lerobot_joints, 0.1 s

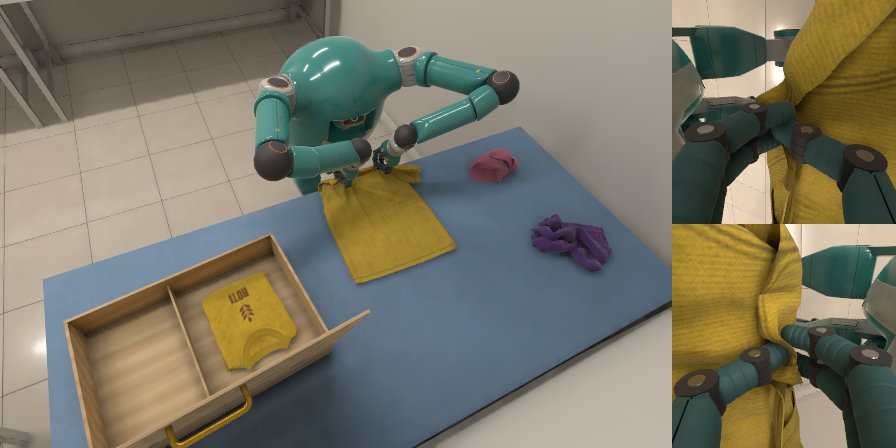R joints 123 52 -98 134 -67 63 95, 236 -72 26, -41 0 -91, -91 -1 41, 0, tips 0 -5 142, 12 6 144, -12 7 145. L joints 127 54 -104 136 -66 59 93, 237 84 25, -40 -1 -92, 92 -1 -40, 0, tips 0 0 141, 12 0 143, -12 -7 146. Torso joints 383. Base. Camera 1022 -520 1030, -50 28 -82, 43 90 5
{"right_j1.pos": 122.7, "right_j2.pos": 52.4, "right_j3.pos": -98.1, "right_j4.pos": 134.0, "right_j5.pos": -66.8, "right_j6.pos": 63.3, "right_j7.pos": 95.4, "right_grip.pos": 0, "right_thumb_x.pos": 0.0, "right_thumb_y.pos": -4.9, "right_thumb_z.pos": 142.1, "right_index_x.pos": 11.5, "right_index_y.pos": 5.8, "right_index_z.pos": 144.2, "right_middle_x.pos": -11.5, "right_middle_y.pos": 7.3, "right_middle_z.pos": 144.8, "left_j1.pos": 127.3, "left_j2.pos": 54.2, "left_j3.pos": -104.0, "left_j4.pos": 135.5, "left_j5.pos": -65.8, "left_j6.pos": 59.1, "left_j7.pos": 92.8, "left_grip.pos": 0, "left_thumb_x.pos": 0.0, "left_thumb_y.pos": -0.1, "left_thumb_z.pos": 140.5, "left_index_x.pos": 11.5, "left_index_y.pos": -0.4, "left_index_z.pos": 143.1, "left_middle_x.pos": -11.5, "left_middle_y.pos": -7.5, "left_middle_z.pos": 145.7, "t1.pos": 383.3, "forward.pos": 0.0, "left.pos": 0.0, "turn_left.pos": 0.0}

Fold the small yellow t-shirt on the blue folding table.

{"right_j1.pos": 122.4, "right_j2.pos": 52.4, "right_j3.pos": -97.9, "right_j4.pos": 133.7, "right_j5.pos": -65.7, "right_j6.pos": 63.7, "right_j7.pos": 94.8, "right_grip.pos": 0, "right_thumb_x.pos": 0.0, "right_thumb_y.pos": 10.1, "right_thumb_z.pos": 134.1, "right_index_x.pos": 11.5, "right_index_y.pos": -5.2, "right_index_z.pos": 139.2, "right_middle_x.pos": -11.5, "right_middle_y.pos": -6.6, "right_middle_z.pos": 138.8, "left_j1.pos": 127.0, "left_j2.pos": 54.0, "left_j3.pos": -103.8, "left_j4.pos": 134.9, "left_j5.pos": -64.5, "left_j6.pos": 59.7, "left_j7.pos": 91.9, "left_grip.pos": 0, "left_thumb_x.pos": 0.0, "left_thumb_y.pos": -11.1, "left_thumb_z.pos": 133.5, "left_index_x.pos": 11.5, "left_index_y.pos": 7.6, "left_index_z.pos": 138.1, "left_middle_x.pos": -11.5, "left_middle_y.pos": 8.5, "left_middle_z.pos": 137.7, "t1.pos": 383.3, "forward.pos": 0.0, "left.pos": 0.0, "turn_left.pos": 0.0}
